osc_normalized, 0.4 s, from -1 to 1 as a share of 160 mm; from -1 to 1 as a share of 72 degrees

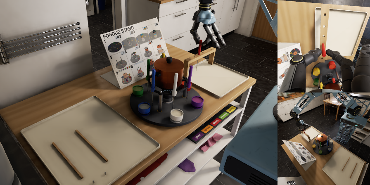R 654 -533 195, -5 0 -100, -99 10 5, 12, tips 0 -19 176, 30 121 161, 0 16 178, -30 124 157. Camera 71 637 727, 55 -61 -57, -74 -67 0

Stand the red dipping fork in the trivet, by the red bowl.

[-0.003, 0.003, 0.083, 0.000, 0.000, -0.003, 1.00, 0.000, 0.126, -0.058, 0.000, -0.044, 0.036, 0.000, -0.172, -0.096, 0.000, -0.049, 0.039]
